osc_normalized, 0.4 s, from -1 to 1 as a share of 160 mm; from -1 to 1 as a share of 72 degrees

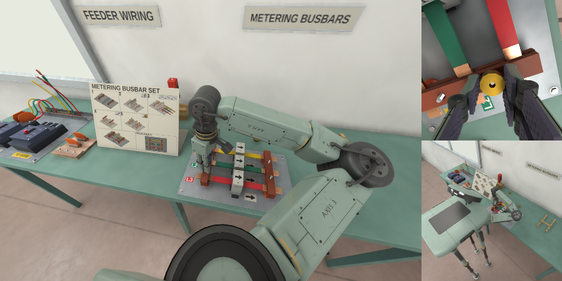R 532 93 79, 0 0 -100, -94 34 0, 27. Base. Head 12 45. Camera 236 17 503, 69 15 -71, 21 -98 0

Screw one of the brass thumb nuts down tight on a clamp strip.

[-0.002, -0.002, 0.000, 0.000, 0.000, 0.003, 0.77, 0.000, 0.000, 0.000, 0.000, 0.000]
